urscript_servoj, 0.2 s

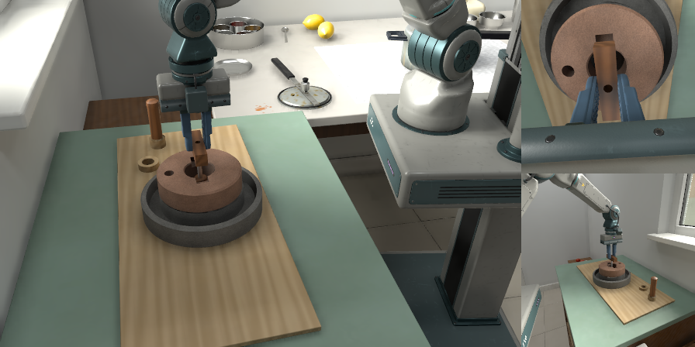R joints -29 31 -2 91 1 58 104, 547 250 156, 1 0 -100, -98 -22 -1, 19. Torso joints 455. Camera 450 1011 602, -1 -83 -56, -100 2 0
servoj([-0.5000, 0.5428, -0.0351, 1.5813, 0.0184, 1.0126, 1.8082])
rq_move(210)
set_torso([0.455])

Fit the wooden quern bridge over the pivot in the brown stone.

servoj([-0.4999, 0.5469, -0.0355, 1.5935, 0.0186, 0.9962, 1.8072])
rq_move(255)
